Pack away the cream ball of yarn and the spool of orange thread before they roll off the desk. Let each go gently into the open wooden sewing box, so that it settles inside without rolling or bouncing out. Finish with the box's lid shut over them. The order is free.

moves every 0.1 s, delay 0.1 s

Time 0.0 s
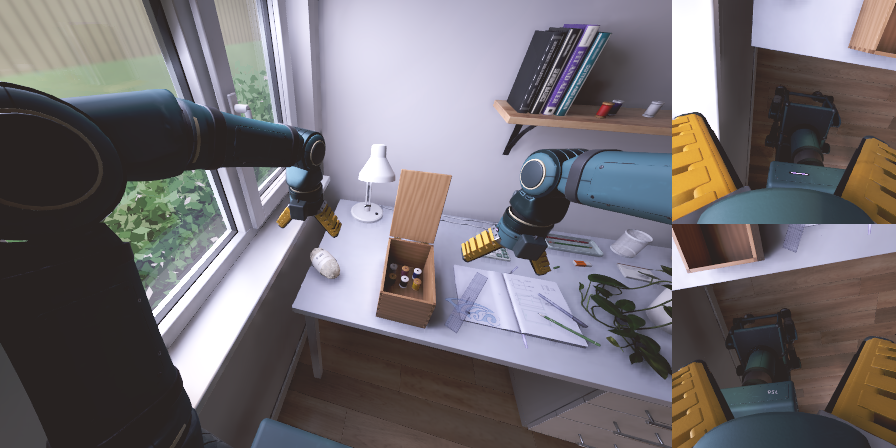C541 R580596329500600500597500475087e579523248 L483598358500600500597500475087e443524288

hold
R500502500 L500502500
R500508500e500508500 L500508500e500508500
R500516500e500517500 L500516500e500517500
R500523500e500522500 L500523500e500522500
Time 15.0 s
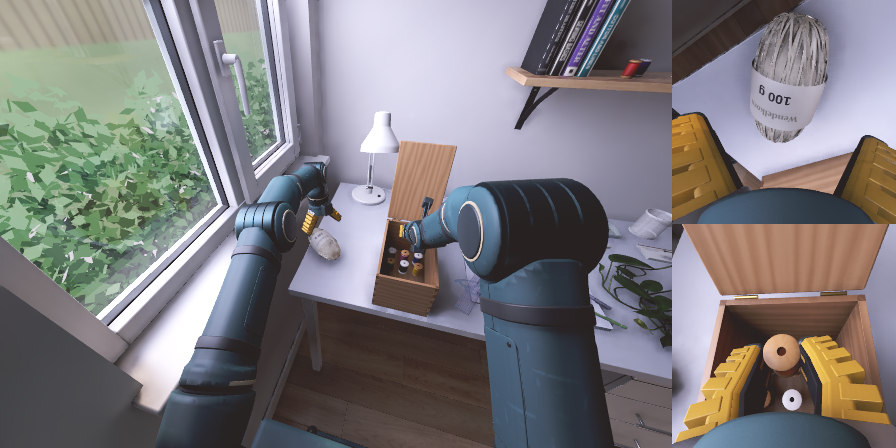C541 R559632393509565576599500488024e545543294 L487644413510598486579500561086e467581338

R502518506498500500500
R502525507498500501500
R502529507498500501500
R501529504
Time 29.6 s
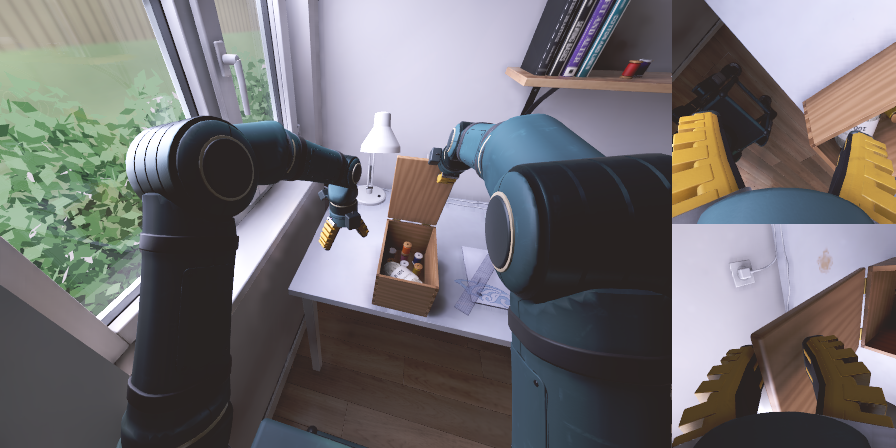C541 R571580395520564574483577438033e541530279 L505617369504600492589500546078e463534307

R488521458496500501508
R490526461494500502500
R490532463493501502518
R491537466492501502500
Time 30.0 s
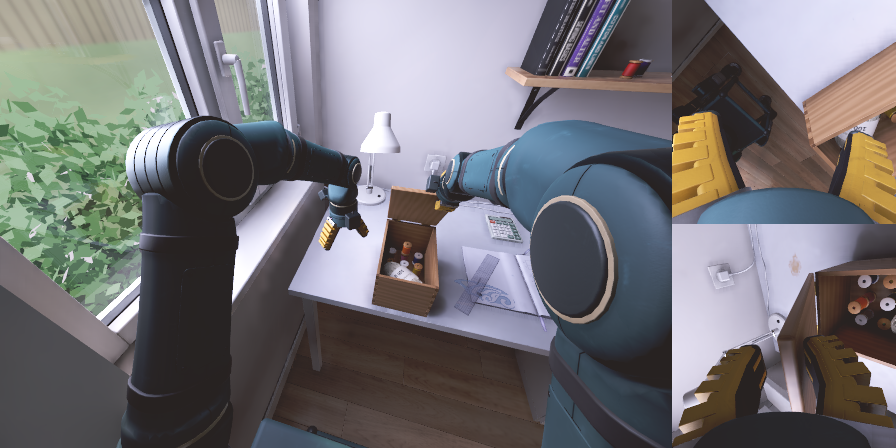C541 R566589376519567571482574435040e539523266 L505617369504600492589500546078e463534306

R491543468491500502507
R493546472492500502500
R494548476492500502500
R495547482493500502500
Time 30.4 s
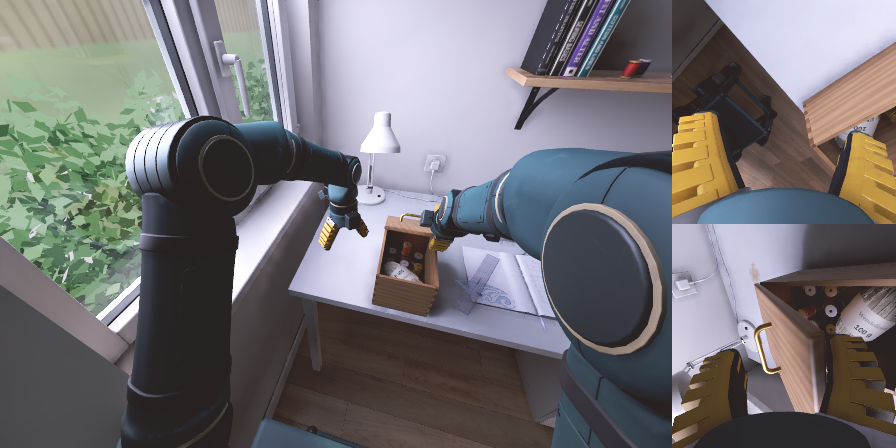C541 R563606363517575564480566427061e538522264 L505617369504600492589500546078e463534307

R496544486493500502500
R498537490495500501500
R498530493497500501500
R499521496
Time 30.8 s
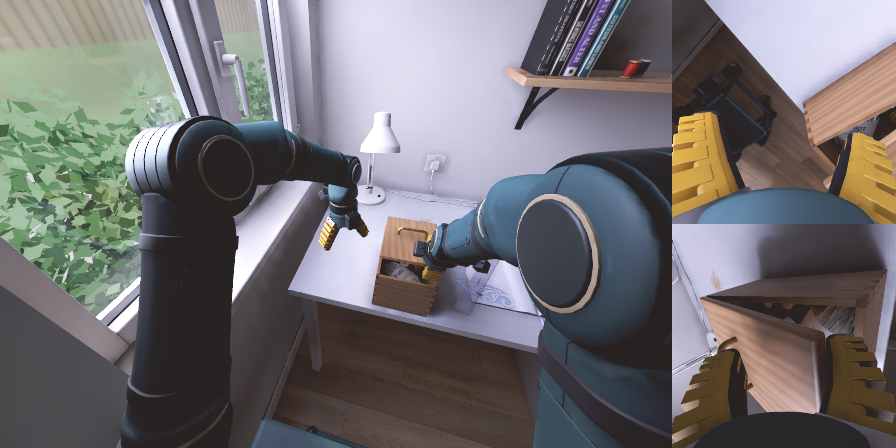C541 R561624357516581556479558422061e539525270 L505617369504600492589500546078e463534306

R500514498
R500507500499500500500
hold
R500501501
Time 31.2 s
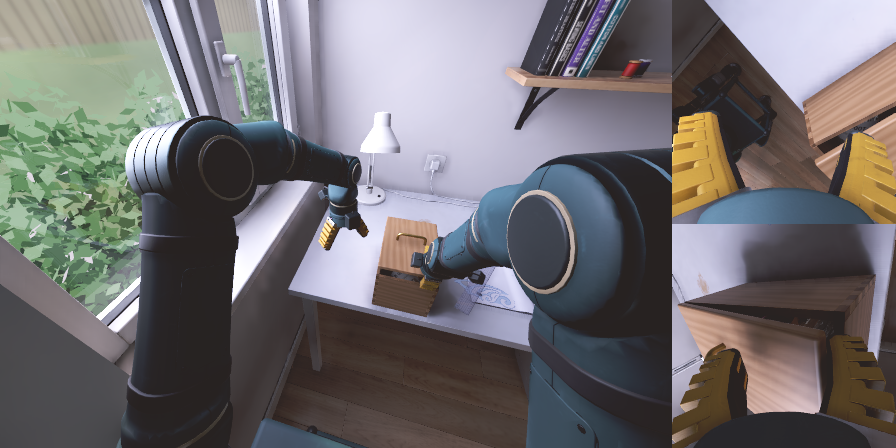C540 R561631355515582555478557421060e541527274 L505617369504600492589500546078e463534307

hold
hold
R499501500
R499501499
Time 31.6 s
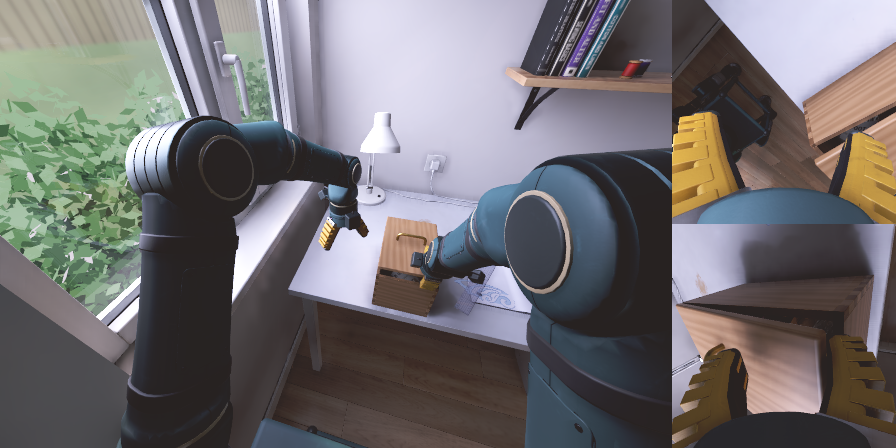C540 R561631355515582555478557421060e540527274 L505617369504600492589500546078e463534307

R499501498
R499501497
hold
R499502498
